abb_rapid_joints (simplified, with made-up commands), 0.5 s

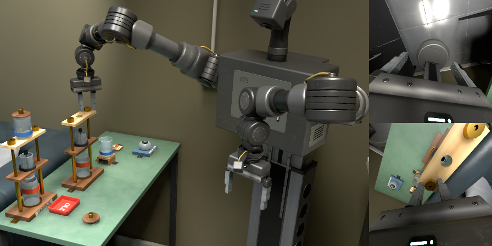R joints 121 19 100 98 65 26 -103, 357 -647 296, 0 0 -100, 95 -30 0, 35. L joints 109 18 -104 136 -71 7 -153, 364 129 234, 0 0 -100, 0 -100 0, 110. Torso joints 750. Base. Camera 1233 664 853, -69 -62 -37, -68 73 3
T_ROB_R: MoveAbsJ [120.9,19.0,100.4,97.9,64.8,25.7,-102.7], v10, fine, tool0;
T_ROB_R: g_MoveTo 35.2;
T_ROB_L: MoveAbsJ [109.4,17.8,-104.5,136.3,-71.0,6.8,-152.7], v10, fine, tool0;
T_ROB_L: g_MoveTo 110.0;
Set_torso [750.2];
Set_base [0.0,0.0,0.0];

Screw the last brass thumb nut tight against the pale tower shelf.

T_ROB_R: MoveAbsJ [120.8,19.0,100.1,97.9,65.3,25.6,-104.9], v10, fine, tool0;
T_ROB_R: g_MoveTo 0.2;
T_ROB_L: MoveAbsJ [109.4,17.9,-104.5,136.2,-71.0,6.8,-152.8], v10, fine, tool0;
